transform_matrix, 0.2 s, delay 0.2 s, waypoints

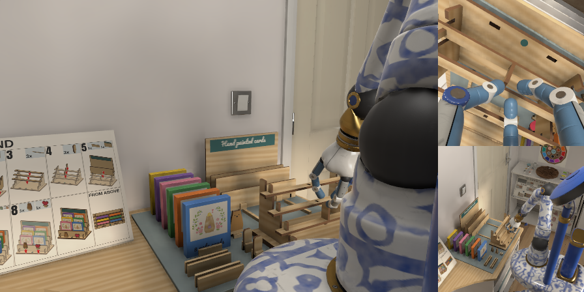R 362 -223 126, 39 -10 -92, 6 99 -8, 18, tips 0 -18 146, 15 9 147, -15 8 146. Base. Camera -114 326 382, 86 -47 -19, -48 -88 -1
matrix: -0.920 0.064 0.387 0.362 0.029 0.995 -0.096 -0.223 -0.391 -0.077 -0.917 0.126; gripper: 0.018; thumb: 0.000 -0.018 0.146; index: 0.015 0.009 0.147; middle: -0.015 0.008 0.146
base: 0.000 0.000 0.000

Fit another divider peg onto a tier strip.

matrix: -0.887 0.330 0.324 0.372 0.286 0.942 -0.178 -0.187 -0.364 -0.065 -0.929 0.138; gripper: 0.025; thumb: 0.000 -0.021 0.146; index: 0.018 0.011 0.147; middle: -0.018 0.010 0.146
